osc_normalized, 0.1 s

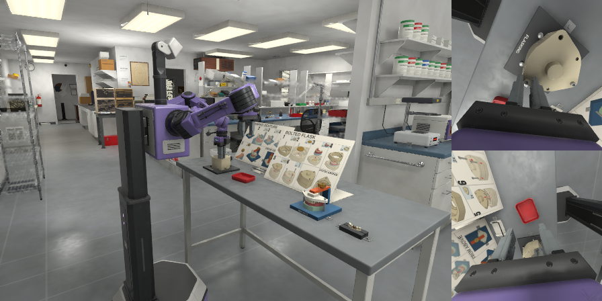R 431 -220 262, 0 0 -100, -100 -1 0, 50. L 407 -8 96, 0 0 -100, 91 41 0, 17. Base. Camera -401 -1299 471, 53 82 -22, 84 -54 1

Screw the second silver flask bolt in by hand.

[0.000, 0.000, 0.000, 0.000, 0.000, 0.000, -0.07, 0.003, -0.005, 0.001, 0.001, -0.002, 0.342, 0.63, 0.000, 0.000, 0.000]
